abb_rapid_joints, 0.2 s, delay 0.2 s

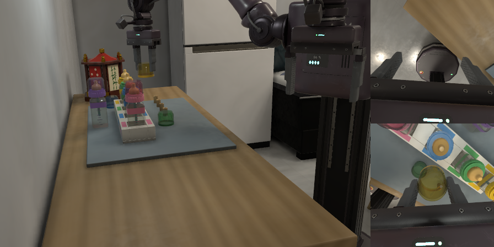R joints 8 136 -19 101 -72 43 94, 347 -529 211, 0 1 -100, 6 -100 -1, 51. L joints 140 17 -125 90 -75 47 154, 501 103 229, 0 0 -100, 0 -100 0, 110. Torso joints 571. Base. Camera 1180 332 384, -73 -61 -30, -63 77 -3
T_ROB_R: MoveAbsJ [8.4,136.2,-18.7,101.3,-72.0,43.5,93.8], vmax, fine, tool0;
T_ROB_R: g_MoveTo 51.2;
T_ROB_L: MoveAbsJ [139.9,17.2,-124.8,89.8,-74.7,46.9,154.0], vmax, fine, tool0;
T_ROB_L: g_MoveTo 110.0;
Set_torso [571.4];
Set_base [0.0,0.0,0.0];

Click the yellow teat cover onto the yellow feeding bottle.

T_ROB_R: MoveAbsJ [4.9,138.0,-28.6,87.5,-71.2,48.6,77.9], vmax, fine, tool0;
T_ROB_R: g_MoveTo 46.7;
T_ROB_L: MoveAbsJ [139.8,17.3,-124.8,89.9,-74.6,46.8,154.1], vmax, fine, tool0;
Set_torso [572.6];
Set_base [0.0,-0.1,0.0];
